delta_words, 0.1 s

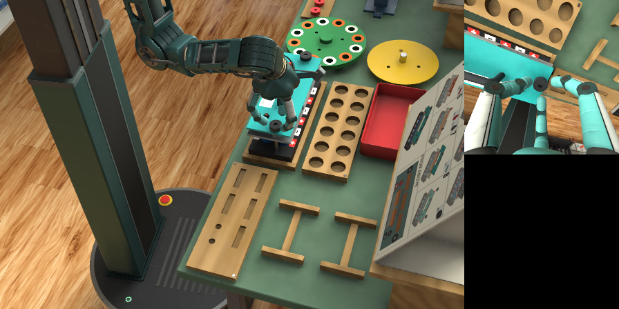R 25 976 992, 0 100 0, -47 0 -88, 37, tips 0 -27 152, 24 14 152, -23 13 152. Base. Camera 1114, -6 74 67, 100 8 0

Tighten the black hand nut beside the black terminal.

R left 1 down 10 away 1 ccw 1 close 12t500503499i495498498m505497498 B500500500
